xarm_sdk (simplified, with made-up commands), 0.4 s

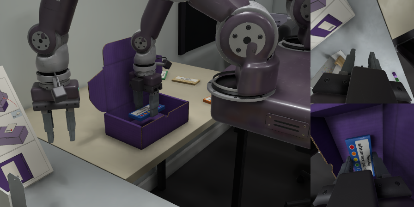R 454 10 63, -1 0 -100, 100 -3 -1, 51. L 399 376 152, 0 0 -100, -67 -74 0, 36. Base. Camera -216 809 543, 57 -72 -40, -79 -62 -1
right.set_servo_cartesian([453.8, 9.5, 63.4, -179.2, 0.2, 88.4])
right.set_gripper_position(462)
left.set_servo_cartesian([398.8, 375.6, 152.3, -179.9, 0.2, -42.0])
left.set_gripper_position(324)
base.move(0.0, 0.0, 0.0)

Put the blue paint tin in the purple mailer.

right.set_servo_cartesian([452.4, 9.1, 18.1, -179.5, 0.1, 88.3])
right.set_gripper_position(371)
left.set_servo_cartesian([398.6, 375.5, 152.4, -180.0, 0.3, -42.0])
base.move(-0.1, 0.0, 0.0)
